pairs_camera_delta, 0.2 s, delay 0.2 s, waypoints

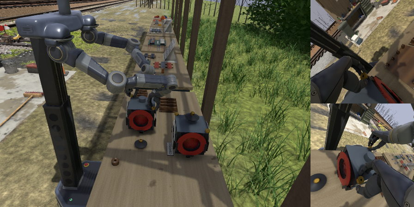R -9 25 1253, -5 87 49, -67 -39 63, 31, tips 14 24 124, 24 70 125, 7 70 125, -10 40 66, -22 39 60. L -161 -60 1389, -5 87 48, 95 19 -25, 17, tips 15 -32 124, 24 -64 125, 6 -64 125, -10 -43 56, -22 -42 51. Base. Camera 841, 5 -87 -48

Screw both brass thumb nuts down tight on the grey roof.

R: position x=-1 y=+1 z=+0 rotation rx=-0.1 ry=+0.2 rz=+0.0 grip=-16 thumb thumb_x=+1 thumb_y=+11 thumb_z=+0 index index_x=+0 index_y=-10 index_z=+0 middle middle_x=+0 middle_y=-11 middle_z=+0 ring ring_x=+0 ring_y=+0 ring_z=+0 little little_x=+0 little_y=+0 little_z=+0 | L: position x=+0 y=+0 z=+1 rotation rx=+0.0 ry=-0.2 rz=-0.3 grip=-14 thumb thumb_x=+0 thumb_y=-4 thumb_z=-1 index index_x=+0 index_y=+2 index_z=-1 middle middle_x=+0 middle_y=+2 middle_z=-1 ring ring_x=+0 ring_y=+1 ring_z=+0 little little_x=+1 little_y=+1 little_z=+1 | base forward=+0 left=+0 turn_left=+0.0
